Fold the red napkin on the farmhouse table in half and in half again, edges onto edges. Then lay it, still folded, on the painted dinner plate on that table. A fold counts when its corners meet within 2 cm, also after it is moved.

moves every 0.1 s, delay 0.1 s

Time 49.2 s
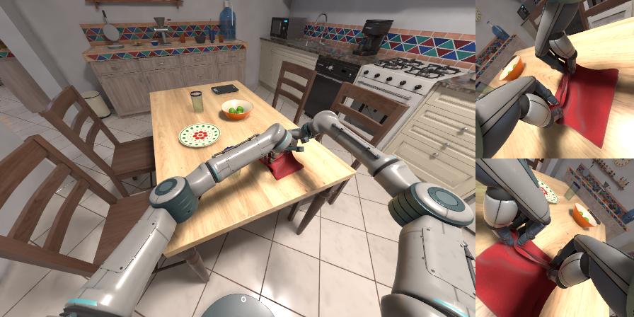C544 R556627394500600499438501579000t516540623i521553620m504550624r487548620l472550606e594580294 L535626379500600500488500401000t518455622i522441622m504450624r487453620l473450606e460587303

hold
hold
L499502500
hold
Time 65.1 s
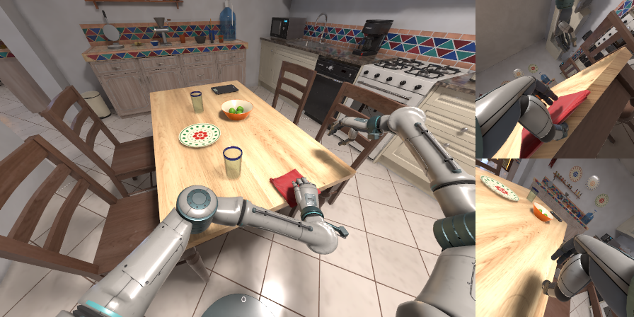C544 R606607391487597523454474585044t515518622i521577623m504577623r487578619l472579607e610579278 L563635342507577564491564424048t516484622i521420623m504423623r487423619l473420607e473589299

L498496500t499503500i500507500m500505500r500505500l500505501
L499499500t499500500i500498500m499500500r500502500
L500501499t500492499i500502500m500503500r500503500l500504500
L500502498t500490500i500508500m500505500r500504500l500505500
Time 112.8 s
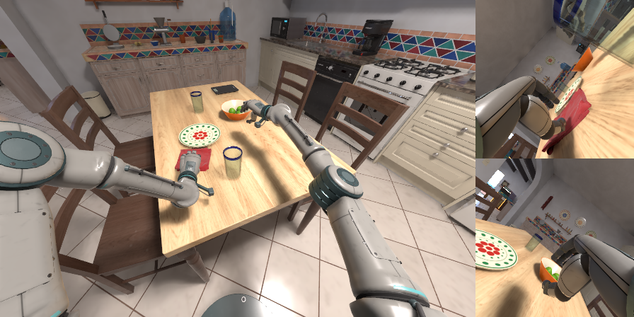C544 R508602431465579550455439565045t515518622i521577623m504577623r487578619l472580607e557582309 L451628373475568569486568428030t515475622i521430623m504430623r488430619l473428607e421542290

L500504498
hold
hold
L501496506497501498500t500511500i500489500m500488500r500488500l500491499
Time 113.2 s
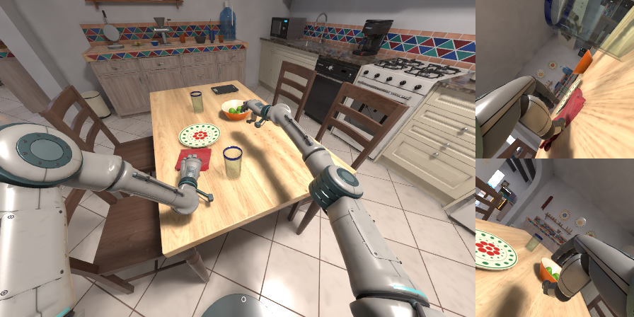C544 R508602431465579550455439565045t515518622i521577623m504577623r487578619l472580607e557582309 L451629372475565572483570431030t515475622i521430623m504430623r488430619l473428607e422542291

L503492513494502496500t500515500i500485500m500485500r500487500l500487498
L504487521490504495500r500487500
L505484527488505494500l500494499e480497488
L507482529487506492500l499497499
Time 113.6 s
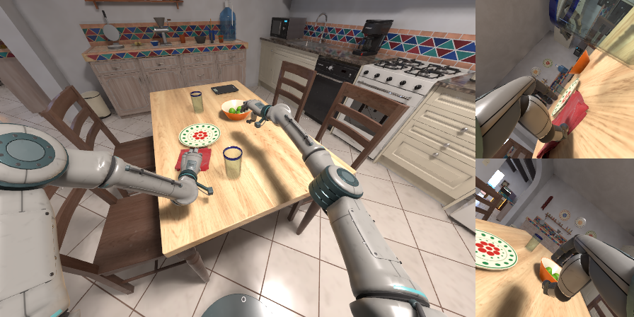C544 R508602431465579550455439565045t515518622i521577623m504577623r487578619l472580607e557582309 L452626379482574565484563424058t515489622i521416623m504416623r488416620l473416606e416541287

L507483530487506491500
L508488530488505493500
L508494531490505494500
L510500532492504495500
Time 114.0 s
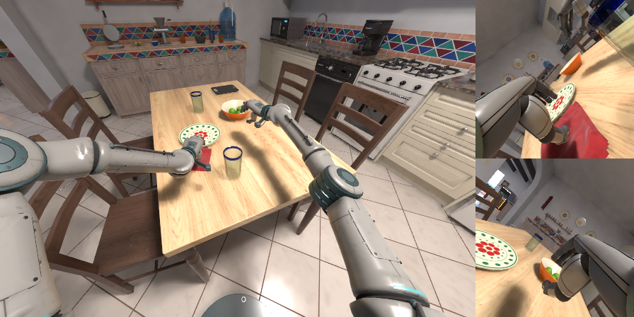C544 R508602431465579550455439565045t515518622i521577623m504577623r487578619l472580607e557582309 L456621392495586550485549414060t515490622i521415623m504415623r488414620l472414605e417541288

L509505532492503495500
L509507531493503496500
L509507530494503497500
L508509525496502497500
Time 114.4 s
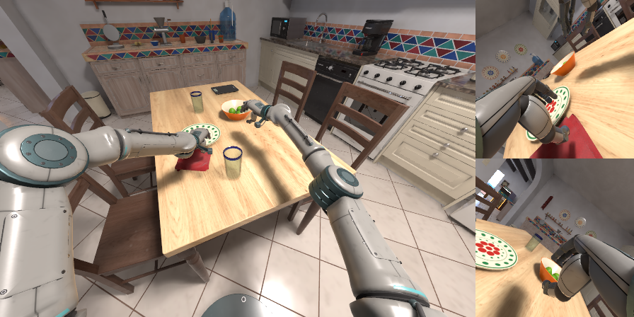C544 R508602431465579550455439565045t515518622i521577623m504577623r487578619l472580607e557582309 L460623405504591540483540410060t515490622i521415623m504415623r488414620l472414605e429546295

L507510519497502498500
L504511512
L503509506
hold
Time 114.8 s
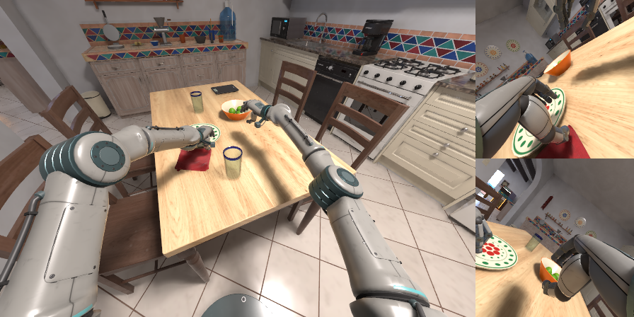C544 R508602431465579550455439565045t515518622i521577623m504577623r487578619l472580607e557582309 L463627413507593536482537409060t515490622i521415623m504415623r488414620l472414605e435552299

hold
L500500500
hold
L500501500
L499502500
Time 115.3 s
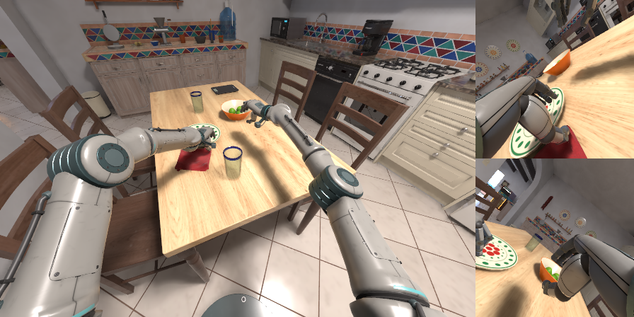C544 R508602431465579550455439565045t515518622i521577623m504577623r487578619l472580607e557582309 L463627413507593537482537409060t515490622i521415623m504415623r488414620l472414605e435552299

L499504500
L499506500
L500507500
L499507500
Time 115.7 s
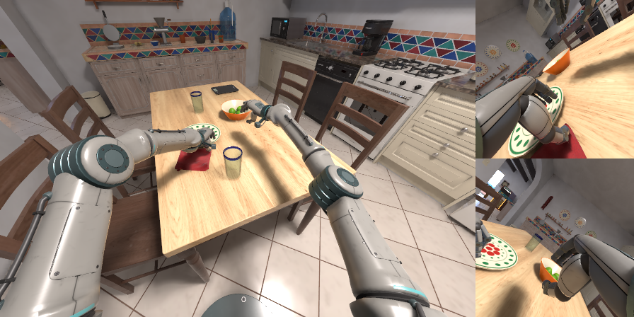C544 R508602431465579550455439565045t515518622i521577623m504577623r487578619l472580607e557582309 L463629413507593536482537409060t515490622i521415623m504415623r488414620l472414605e434554300

L499507500
L499506500
L500505500
hold
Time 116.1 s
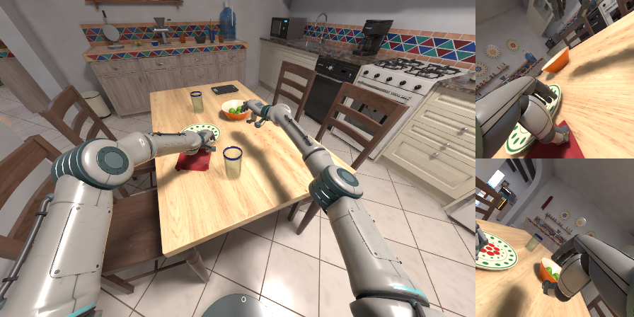C544 R508602431465579550455439565045t515518622i521577623m504577623r487578619l472580607e557582309 L463632413507593537482537409059t515489622i521415623m504415623r488414620l472414605e433556301

hold
hold
L499504502
L499504504t501502501
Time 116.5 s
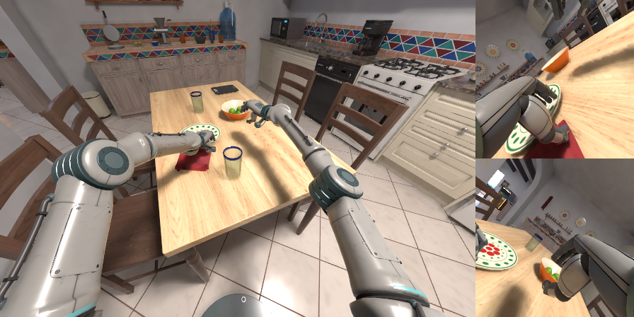C543 R508602431465579550455439565045t515518622i521577623m504577623r487578619l472580607e557583309 L462632413507593536482537409059t515489622i521415623m504415623r488414620l472414605e433556301

L499504506t500503501
L499504507
L498504507
L498505507
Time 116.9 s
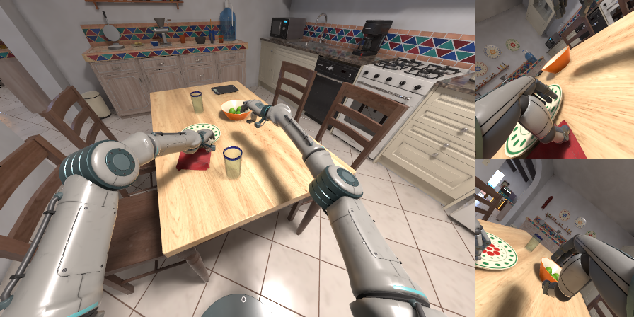C543 R508602431465579550455439565045t515518622i521577623m504577623r487578619l472580607e557583309 L462632415507593536482537409059t516489622i521415623m504415623r488414620l472414605e435557302

L499505506t499503500
L499505505
hold
L500504502
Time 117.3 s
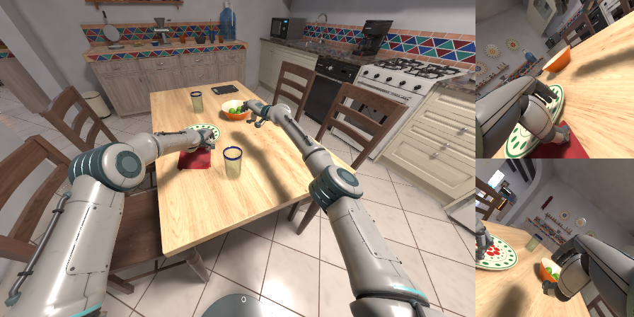C543 R508602431465579550455439565045t515518622i521577623m504577623r487578619l472580607e557583309 L461632417507593536482537409060t516490622i521415623m504415623r488414620l472414605e437558302

L500500501
L500495501
L500488498500499500500
L500483494499498500500t499496500i500503500m500505500r500504500l500504501
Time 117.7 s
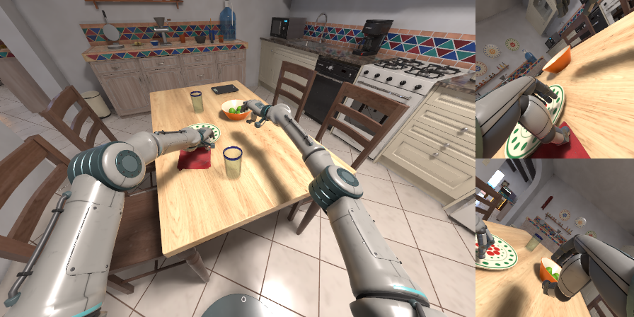C544 R508602430465579550455439565045t515518622i521577623m504577623r487578619l472580607e557582309 L461629416507593536483537409062t515492622i521415623m504415623r488414620l472414605e438556301

L498485485496497500500t500495500
L494489477493495501500t500495500i500503500r500504500
L492491473492493501500t500497500i500502500
L491491474492492501500t500499500i500499500
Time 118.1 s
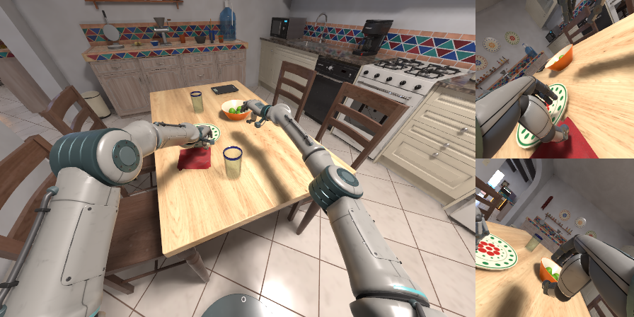C544 R508602431465579550455439565045t515518622i521577623m504577623r487578619l472580607e557582309 L459624408504596529489529405053t515487622i521418623m504420623r488419620l472418606e445543296

L494495484495495501500t500495499i500502500m500502500r500501500
L497498494t500500499i500499500m500501500e506495496
Lt500495499i500502500m500502500e498500500
Lt500501500i500498500m500499500e496500501
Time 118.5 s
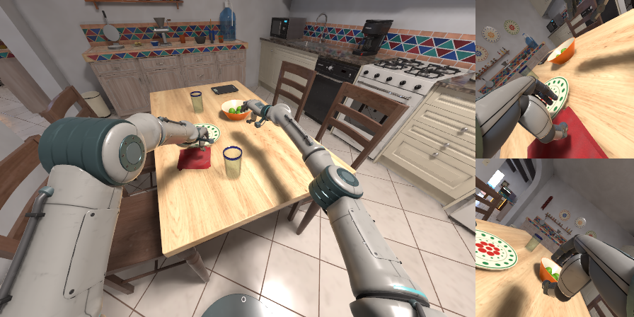C544 R508602431465579550455439565045t515518622i521577623m504577623r487578619l472580607e557582309 L457622403502597525494525403049t515484621i521419623m504421623r488419620l472418606e449539293

Lt500496500i500501500m500501500
Lt501492499i500503500m500502499e496500501
Lt501490499i500505500
Lt500505501i500501500m500498500e496501500
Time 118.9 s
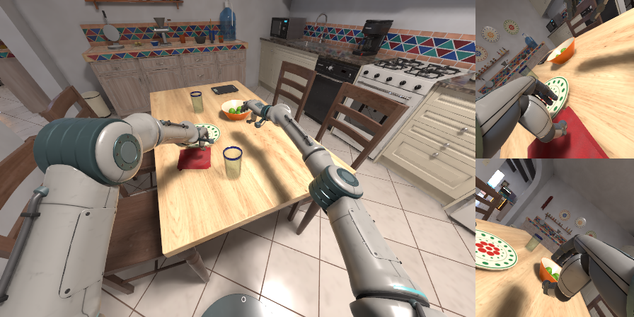C544 R508602431465579550455439565045t515518622i521577623m504577623r487578619l472580607e557583309 L457623403502597525493525403040t516477621i521421623m504423622r488419620l472418606e447539293

Li500499500
Le495500500
hold
Lt500501500e495500501
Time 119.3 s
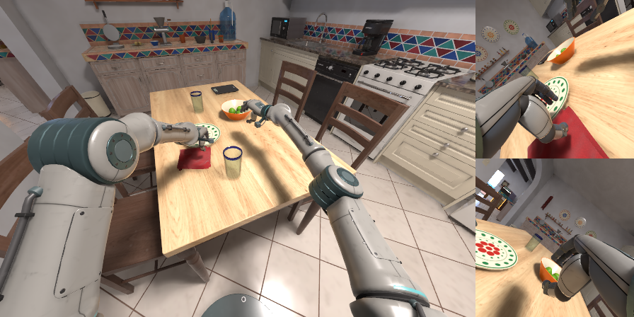C544 R508602431465579550455439565045t515518622i521577623m504577623r487578619l472580607e557582309 L457622403502597525493525403050t515485622i521421623m504420623r488419620l472418606e446539293

hold
Le495501500
hold
L499499496498498500500t500498500i500498500r500502500l500502501e498497498
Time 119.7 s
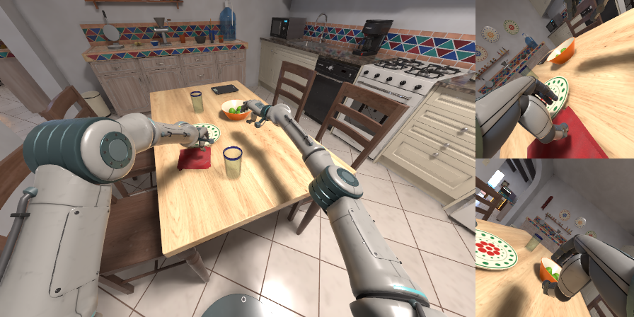C544 R508602431465579550455439565045t515518622i521577623m504577623r487578619l472580607e557582309 L457622403502597525493525403050t515485622i521420623m504420623r488419620l472418606e444539294

L497499487495493500500t500493499i499500500m500501500e506490494
L495498479493489500500t500498500i500501500m500502500e514485489
L494499476492488500500e517485488
L494500476492487499500e515486489
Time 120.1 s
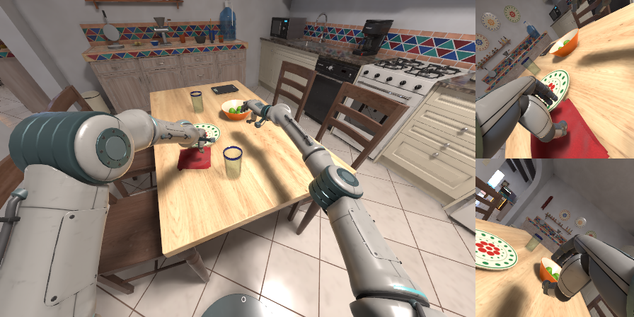C544 R508602431465579550455439565045t515518622i521577623m504577623r487578619l472580607e557582309 L455622395500599516507516402046t515482622i521421623m504422623r488421620l472420607e449534290

L494501476492487499500i500501500e511488489
L494500478492488500500t500500499i500498500
L495500482493490500500t500495499i500501500m500502500
L497500488495493500500t500501500i500497500m500500501
